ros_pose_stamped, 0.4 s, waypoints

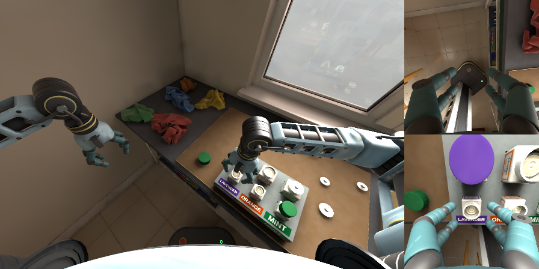R 338 -133 106, 1 0 -100, -62 -78 0, 53, tips 19 -34 131, 19 34 131, -19 34 131, -19 -34 131. L 364 296 193, 0 0 -100, 68 -73 1, 51, tips 19 34 131, 19 -34 131, -19 -34 131, -19 34 131. Base. Head 0 51. Camera 129 1 584, 63 0 -78, 0 -100 0
right_pose: {position: {x: 0.3377, y: -0.1328, z: 0.1065}, orientation: {x: -0.944, y: 0.331, z: -0.003, w: 0.000}}
right_gripper: {position: 0.0526}
right_thumb: {thumb_x: 0.0186, thumb_y: -0.0343, thumb_z: 0.1313}
right_index: {index_x: 0.0186, index_y: 0.0344, index_z: 0.1310}
right_middle: {middle_x: -0.0186, middle_y: 0.0343, middle_z: 0.1308}
right_ring: {ring_x: -0.0186, ring_y: -0.0344, ring_z: 0.1310}
left_pose: {position: {x: 0.3640, y: 0.2964, z: 0.1928}, orientation: {x: 0.931, y: 0.365, z: 0.002, w: 0.002}}
left_gripper: {position: 0.0514}
left_thumb: {thumb_x: 0.0186, thumb_y: 0.0335, thumb_z: 0.1310}
left_index: {index_x: 0.0186, index_y: -0.0341, index_z: 0.1313}
left_middle: {middle_x: -0.0186, middle_y: -0.0339, middle_z: 0.1314}
left_ring: {ring_x: -0.0186, ring_y: 0.0338, ring_z: 0.1311}
base: {forward: 0.0000, left: 0.0000, turn_left: 0.000}
head: {pan: -0.003, tilt: 0.888}

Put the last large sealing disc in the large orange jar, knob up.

right_pose: {position: {x: 0.3337, y: -0.1429, z: 0.1182}, orientation: {x: -0.944, y: 0.331, z: -0.002, w: 0.000}}
right_gripper: {position: 0.0519}
right_thumb: {thumb_x: 0.0186, thumb_y: -0.0342, thumb_z: 0.1314}
right_index: {index_x: 0.0186, index_y: 0.0334, index_z: 0.1310}
right_middle: {middle_x: -0.0186, middle_y: 0.0333, middle_z: 0.1309}
right_ring: {ring_x: -0.0186, ring_y: -0.0343, ring_z: 0.1310}
left_pose: {position: {x: 0.3642, y: 0.2965, z: 0.1927}, orientation: {x: 0.931, y: 0.365, z: 0.002, w: 0.002}}
left_gripper: {position: 0.0515}
left_thumb: {thumb_x: 0.0191, thumb_y: 0.0334, thumb_z: 0.1308}
left_index: {index_x: 0.0186, index_y: -0.0340, index_z: 0.1314}
left_middle: {middle_x: -0.0186, middle_y: -0.0338, middle_z: 0.1315}
left_ring: {ring_x: -0.0186, ring_y: 0.0337, ring_z: 0.1312}
base: {forward: 0.0000, left: 0.0000, turn_left: 0.001}
